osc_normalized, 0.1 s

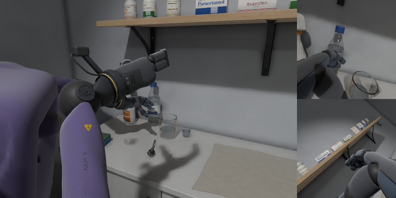R 485 -78 1176, 35 94 6, 91 -35 20, 83, tips 17 -11 104, 26 92 107, 7 92 107. L 579 240 928, 75 -32 -57, -40 -92 -1, 83, tips 17 19 100, 26 -100 102, 7 -100 102. Camera 364 -581 1237, 24 93 -29, 97 -26 -2

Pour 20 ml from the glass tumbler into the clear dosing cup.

[0.000, 0.000, 0.000, 0.000, 0.000, 0.000, -1.00, 0.000, 0.000, 0.000, 0.000, 0.000, 0.000, 0.000, 0.000, 0.000, 0.000, 0.000, 0.000, 0.000, 0.000, 0.000, -1.00, 0.000, 0.000, 0.000, 0.000, 0.000, 0.000, 0.000, 0.000, 0.000]
